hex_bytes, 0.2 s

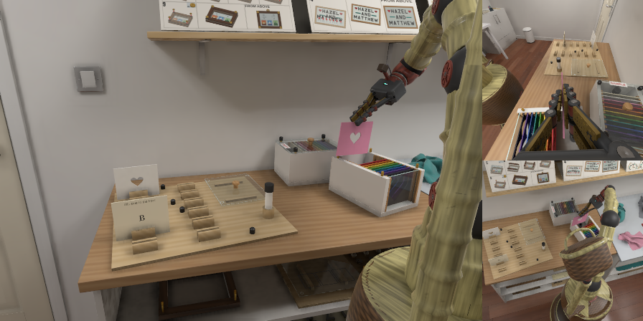R 384 214 1034, -72 61 -34, -44 -1 90, 2. Base. Camera 487, 0 32 95, 100 0 0

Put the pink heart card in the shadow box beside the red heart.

6BB75F68C8098267ECFFE800800800
